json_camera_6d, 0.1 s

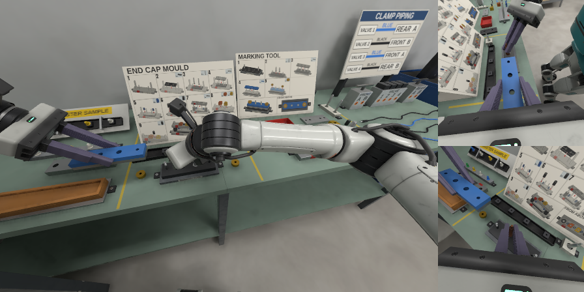R -126 22 460, -50 16 85, 71 -48 51, 12. L -301 22 402, 69 41 60, 21 68 -70, 46. Base. Head 2 44. Camera 428, 0 -72 -70
{"right": {"position": [-0.126, 0.022, 0.460], "rotation": [-0.493, -0.860, -0.129, 0.713, -0.485, 0.507], "gripper": 0.012}, "left": {"position": [-0.301, 0.022, 0.402], "rotation": [0.694, -0.607, -0.387, 0.207, 0.683, -0.701], "gripper": 0.046}, "base": [0.000, 0.000, 0.000], "head": [0.035, 0.769]}

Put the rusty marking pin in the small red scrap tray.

{"right": {"position": [-0.105, -0.016, 0.446], "rotation": [-0.468, -0.877, -0.113, 0.746, -0.460, 0.481], "gripper": 0.000}, "left": {"position": [-0.301, 0.021, 0.401], "rotation": [0.692, -0.608, -0.389, 0.207, 0.683, -0.700], "gripper": 0.036}, "base": [0.000, 0.000, 0.000], "head": [0.034, 0.769]}
